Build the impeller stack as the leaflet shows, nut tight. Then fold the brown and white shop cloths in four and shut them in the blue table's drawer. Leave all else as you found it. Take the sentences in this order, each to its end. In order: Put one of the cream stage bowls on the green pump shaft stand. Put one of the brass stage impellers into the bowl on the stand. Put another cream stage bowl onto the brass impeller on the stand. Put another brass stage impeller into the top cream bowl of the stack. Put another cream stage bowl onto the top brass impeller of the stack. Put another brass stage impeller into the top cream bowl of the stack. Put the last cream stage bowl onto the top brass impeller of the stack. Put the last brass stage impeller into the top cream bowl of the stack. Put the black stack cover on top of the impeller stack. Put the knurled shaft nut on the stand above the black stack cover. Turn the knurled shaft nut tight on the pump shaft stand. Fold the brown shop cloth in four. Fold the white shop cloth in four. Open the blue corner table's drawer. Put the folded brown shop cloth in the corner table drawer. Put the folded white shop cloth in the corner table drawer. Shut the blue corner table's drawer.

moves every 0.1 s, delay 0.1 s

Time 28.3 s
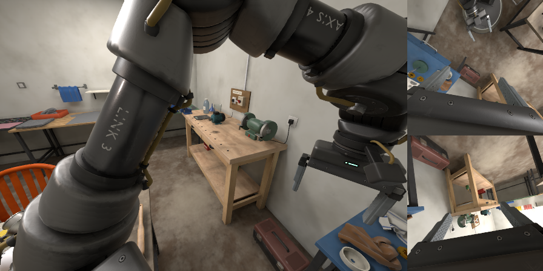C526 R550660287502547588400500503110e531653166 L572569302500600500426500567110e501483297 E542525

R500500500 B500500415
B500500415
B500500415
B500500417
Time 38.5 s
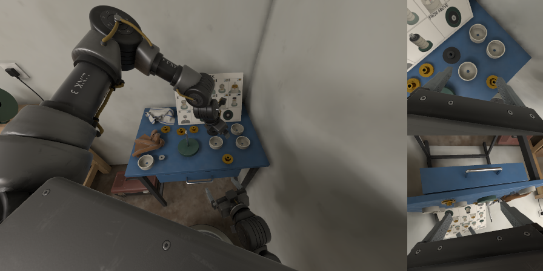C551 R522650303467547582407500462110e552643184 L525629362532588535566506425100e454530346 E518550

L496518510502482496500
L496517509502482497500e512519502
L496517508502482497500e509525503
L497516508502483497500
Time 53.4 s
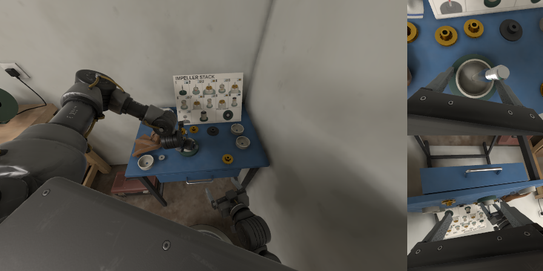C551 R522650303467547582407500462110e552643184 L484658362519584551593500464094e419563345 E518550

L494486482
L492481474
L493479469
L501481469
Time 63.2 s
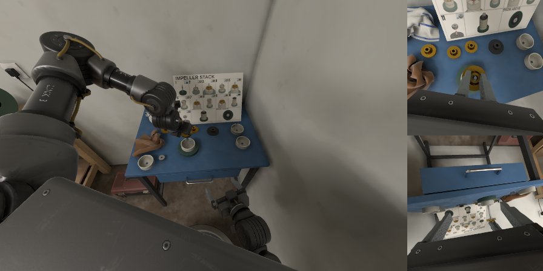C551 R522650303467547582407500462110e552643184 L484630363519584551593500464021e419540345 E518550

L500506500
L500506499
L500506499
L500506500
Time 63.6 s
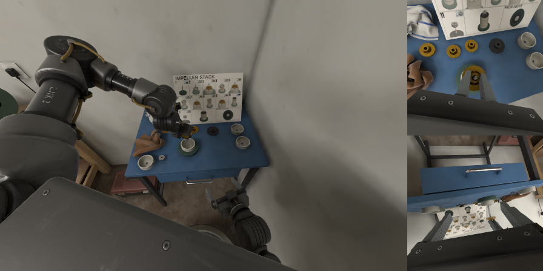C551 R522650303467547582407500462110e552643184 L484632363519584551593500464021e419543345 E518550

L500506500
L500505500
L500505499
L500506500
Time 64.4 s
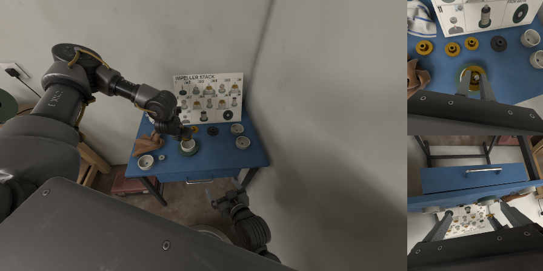C551 R522650303467547582407500462110e552643184 L484637363519584551593500464021e419546345 E518550

L500506499
L500506500
L500506500
L500505500
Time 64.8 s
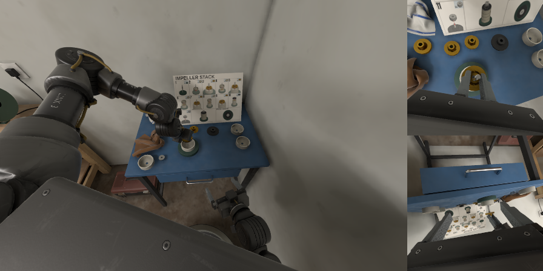C551 R522650303467547582407500462110e552643184 L484640363519584551593500464021e419549346 E518550

L500506500
L500506500
L500506499
L500505499
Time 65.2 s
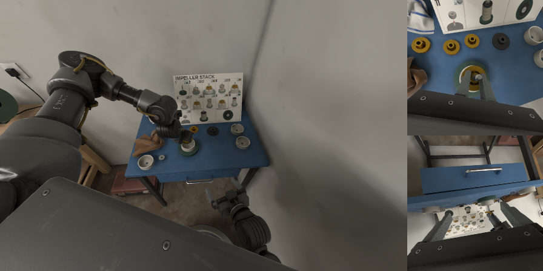C551 R522650303467547582407500462110e552643184 L484642363519584551593500464021e419551346 E518550

L500505500
L500506500e502501500
L500506500e502501500
L500505500e500504500
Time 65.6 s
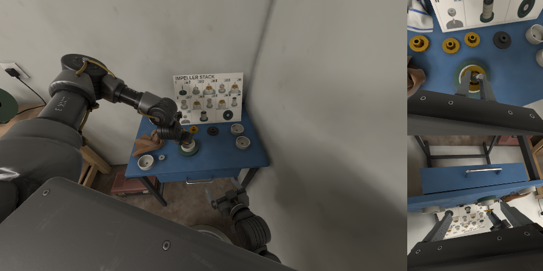C551 R522650303467547582407500462110e552643184 L484644363519584551593500464021e419552346 E518550

L500506499e499507500
L500506500e499507499
L500505500e500504500
L500505500e500503500
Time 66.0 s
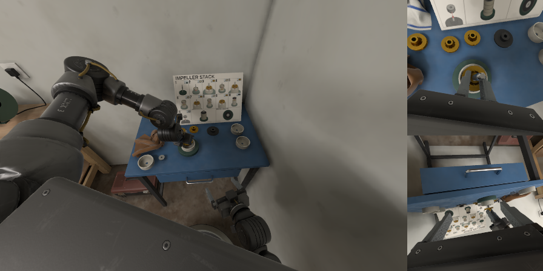C551 R522650303467547582407500462110e552643184 L484647363519584551593500464021e419554346 E518550

L500506499
L500506499
L500506500
L500506500
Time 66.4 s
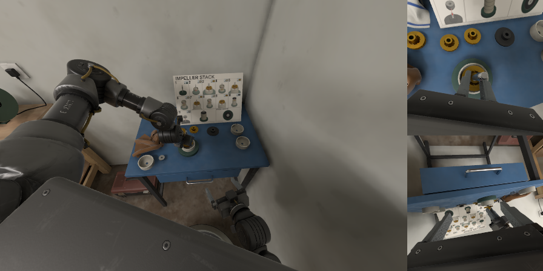C551 R522650303467547582407500462110e552643184 L484650362519584551593500464021e419556346 E518550

L500506500
L500505499
L500505500
L500505500
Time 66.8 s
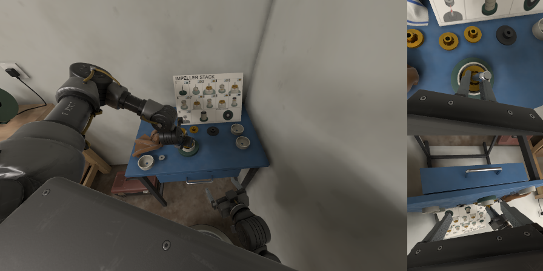C551 R522650303467547582407500462110e552643184 L484652363519584551593500464021e419558346 E518550

L500506500
L500506500
L500506500
L500505500
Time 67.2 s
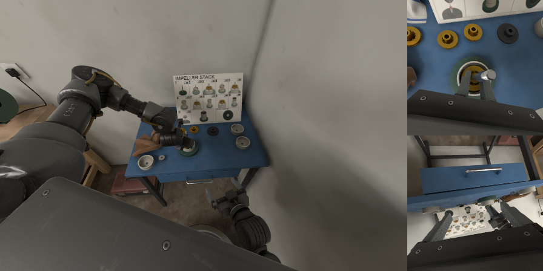C551 R522650303467547582407500462110e552643184 L484654363519584551593500464021e419560345 E518550

L500505499
L500505499
L500504499
L500499500
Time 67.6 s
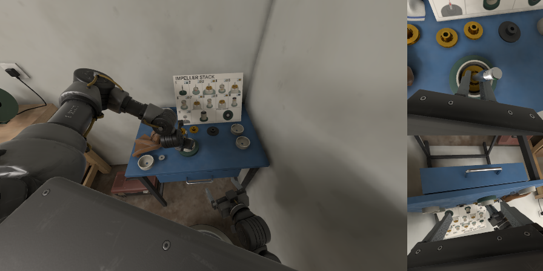C551 R522650303467547582407500462110e552643184 L484656363520584551593500464021e419562345 E518550

hold
hold
L500500499
hold
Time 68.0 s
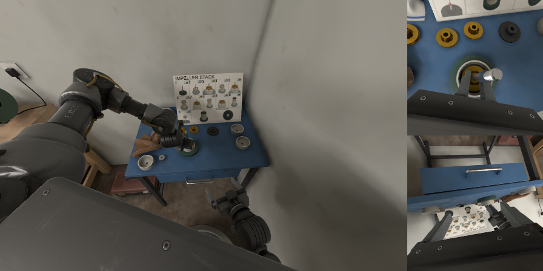C551 R522650303467547582407500462110e552643183 L484656363519584551593500464020e419562345 E518550

hold
L500500500500500500511
hold
hold
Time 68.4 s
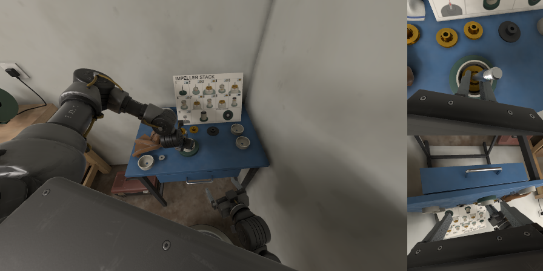C551 R522650303467547582407500462110e552643184 L484656363519584551593500464020e419562345 E518550

hold
hold
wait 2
L500497499
L499492497
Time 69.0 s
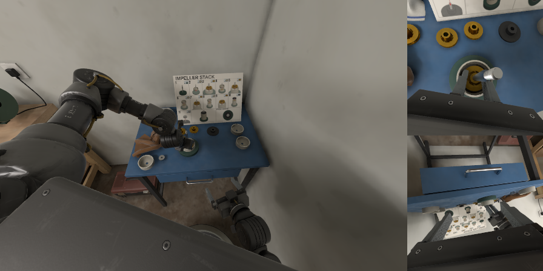C551 R522650303467547582407500462110e552643184 L484656363519584551593500464031e419562345 E518550

L498486493
L495481488
L492477478
L490478471
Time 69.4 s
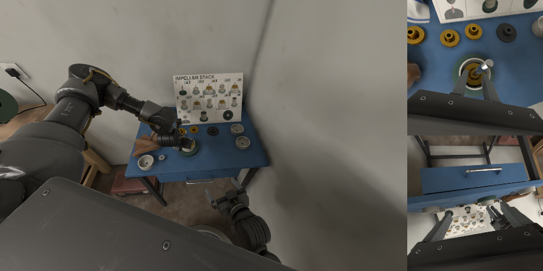C551 R522650303467547582407500462110e552643184 L482650359520584551593500464031e418559345 E518550

L490482473
L493488480
L496495490
hold
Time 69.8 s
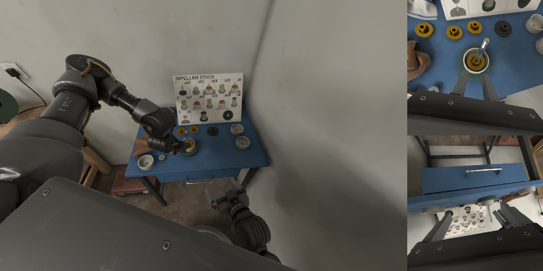C551 R522650303467547582407500462110e552643184 L479644349520584551593500464031e421553346 E518550

hold
L500500499
hold
hold
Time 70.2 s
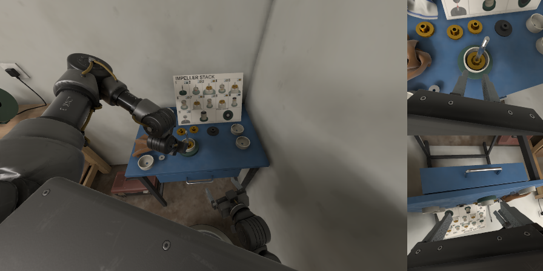C551 R522650303467547582407500462110e552643184 L479644349520584551593500464031e422552346 E518550

hold
L505499500500500500540
L512498499500500500540e521494504
L524497498500500500540e540490508
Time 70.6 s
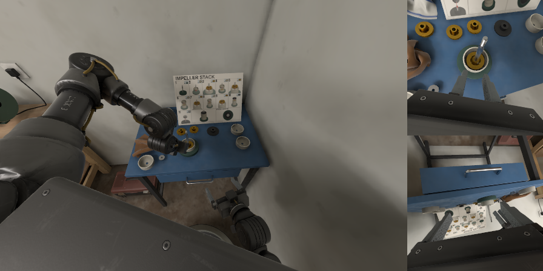C551 R522650303467547582407500462110e553643184 L480644349520584551593500464041e423552347 E518550

L535496497500500500540
L546496498500500500535
L551497501
L553499507500502500500
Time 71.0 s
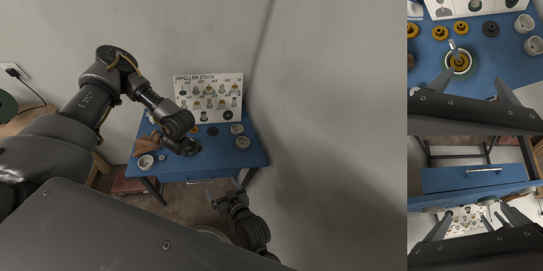C551 R522650303467547582407500462110e552643184 L497642348520584551593500464098e447548349 E518550

L552502512500503500500e535501497
L551504515500504500500
L552505517500504499500
L552505519500504499500
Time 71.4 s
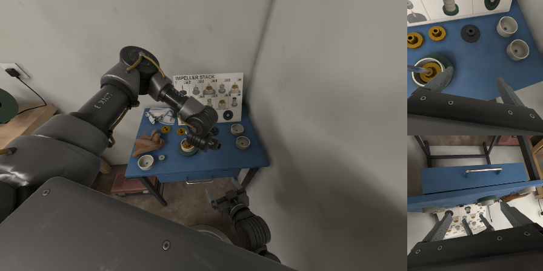C551 R522650303467547582407500462110e552643184 L518644354522584550592500460098e460550348 E518550

L552505520500504499500
L552506519500504500500
L552506519500505500500
L552506520500505500500e534507490
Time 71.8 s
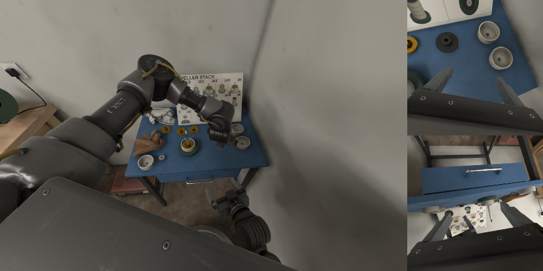C551 R522650303467547582407500462110e552643184 L536646360524584548590500456098e469553346 E518550

L551505520501504499500
L546504517501504499500
L539504514
L528503511500503499500
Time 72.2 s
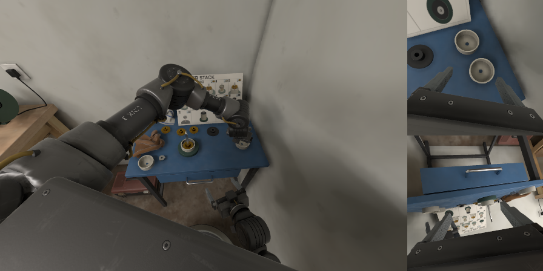C551 R522651303467547582407500462110e552643184 L556649367527584547587500451098e483558341 E518550

L518502508
L507501505
L502500502
hold
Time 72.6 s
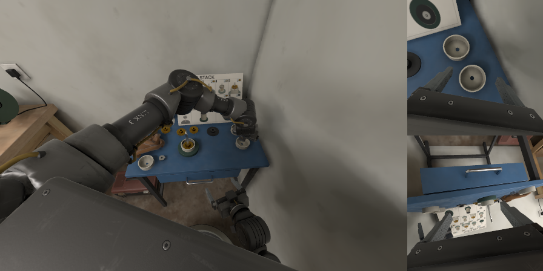C551 R522651303467547582407500462110e552643183 L563649370528584546586499449098e489560337 E518550

hold
L500502500
L500506500
L500511500
L500515501
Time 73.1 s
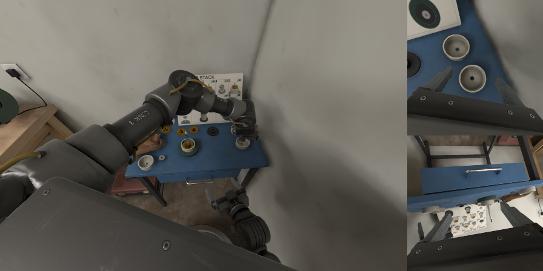C551 R522651303467547582407500462110e553643184 L563650370528584546586499449098e489561337 E518550

L500519500
L500521500
L500520500
L500518500
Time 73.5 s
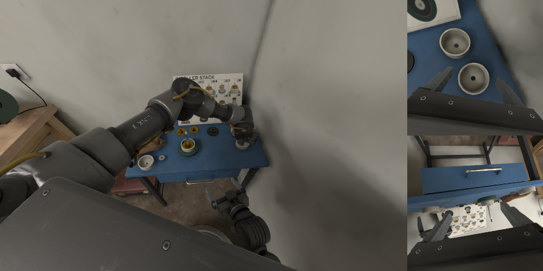C551 R522651303467547582407500462110e553643184 L562657370528584546586499449098e490566336 E518550

L500514500
L500510499
L500506500
L500504500
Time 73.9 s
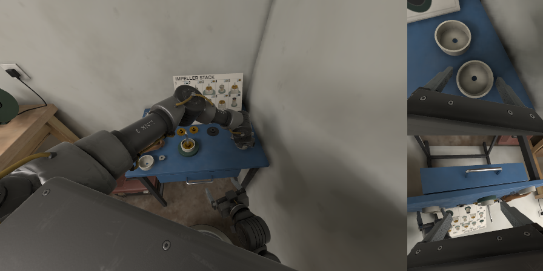C551 R522651303467547582407500462110e553643184 L563663370528584546586499449098e491571335 E518550

hold
hold
hold
L500500500500500500494
hold
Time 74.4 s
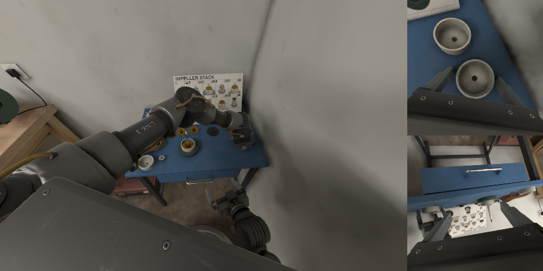C551 R522651303467547582407500462110e553643184 L563664370528584546586499449098e491571335 E518550

hold
L500500500500500500494
hold
L500500500500500500494
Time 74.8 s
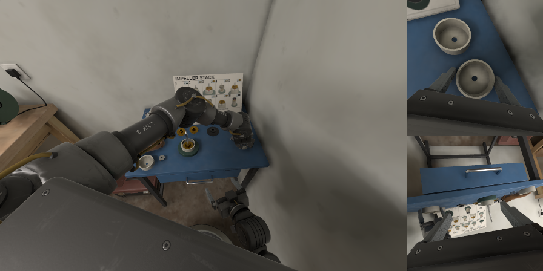C551 R522651303467547582407500462110e553643184 L563664370528584546586499449086e491571335 E518550

hold
L500500499500500500494
hold
L500500500500500500494
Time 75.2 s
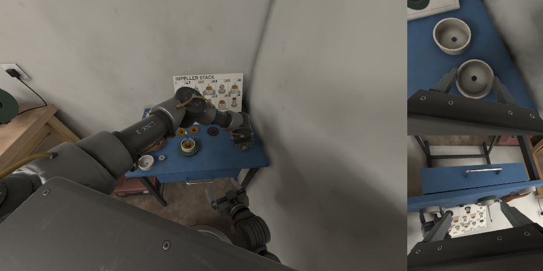C551 R522651303467547582407500462110e553643184 L563665370528584546586499449076e491571335 E518550

hold
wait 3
L500497500
L499494500
L496489500
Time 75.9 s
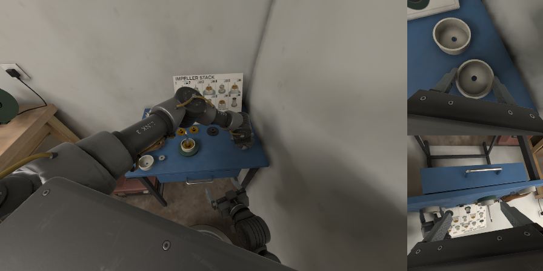C551 R522651303467547582407500462110e553643184 L563664370528584546586499449076e491571335 E518550

L492484499
L485477498500499501500
L477472498e480472514
L469468498500498500500
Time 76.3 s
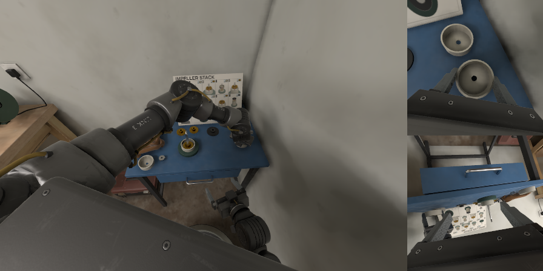C551 R522651303467547582407500462110e553643183 L559658370528584547586499449076e487566338 E518550

L463467497500498500500
L460466496500498500500
L460467496500498500500
L460467497500498501500
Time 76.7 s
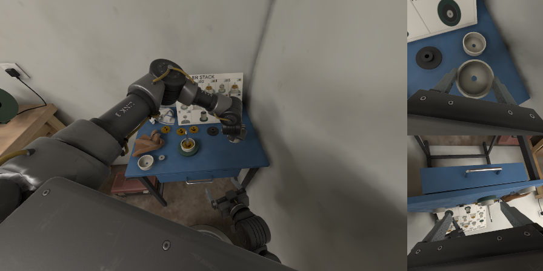C551 R522650303467547582407500462110e552643184 L546645368527584548587499451076e475554344 E518550

L460466496499498501500
L460467496499498501500
L459469496500497500500e465471502
L459474496500497500500e465473500
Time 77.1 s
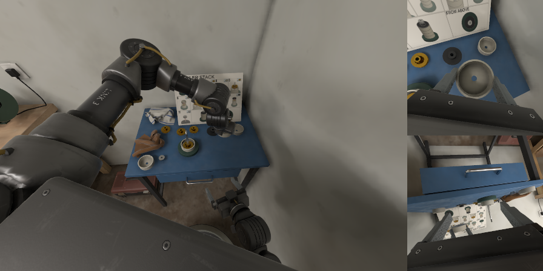C551 R522650303467547582407500462110e552643184 L530631367526584548589499454076e460543347 E518550

L459480496500497501500
L458488496499497501500
L459494496499497501500
L459498497500497500500
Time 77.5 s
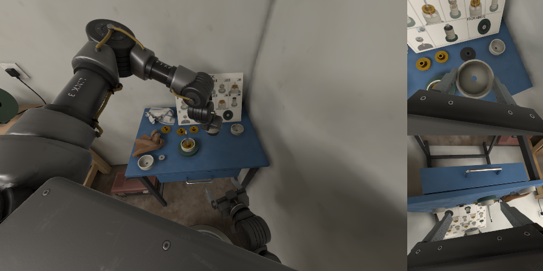C551 R522650303467547582407500462110e552643184 L514623366524584549590500457076e446534347 E518550

L459500496500497500500
L459501496500497500500
L460501496500497500500
L465501497500497500500e470499494
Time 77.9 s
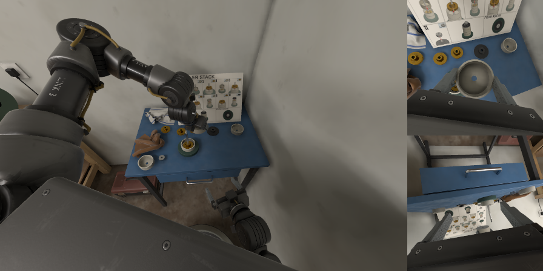C551 R522650303467547582407500462110e552643184 L497622364522584550592499461076e431534346 E518550

L471502497
L480503498500498501500
L487505498
L495504499
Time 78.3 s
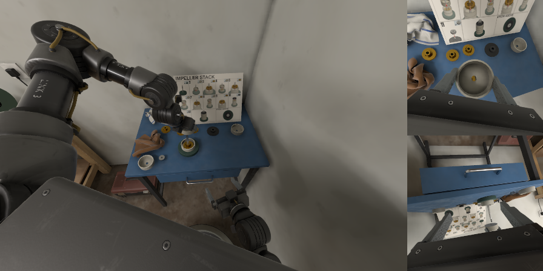C551 R522650303467547582407500462110e553643184 L485623363520584551593499464076e420535344 E518550

L499503500
hold
L500500500
hold
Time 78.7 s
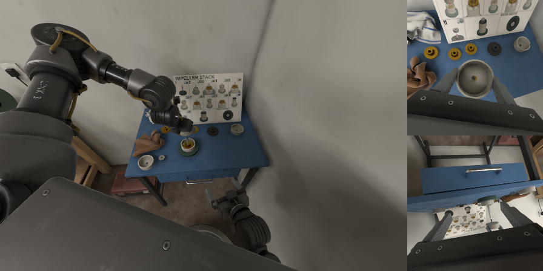C551 R522650303467547582407500462110e552643184 L484625363519584551594500465076e419536344 E518550

hold
L500500500
L500501500
L500503500
L500505500
L500506500
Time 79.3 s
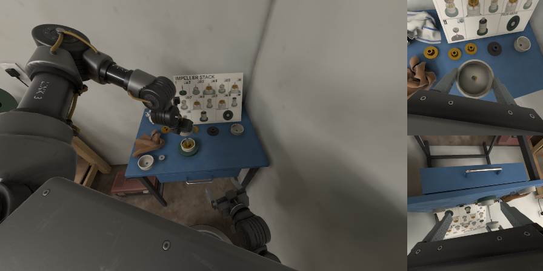C551 R522650303467547582407500462110e552643184 L484625363519584551594500465076e419536344 E518550

L500506499
L500506499
L500506500
L501506500
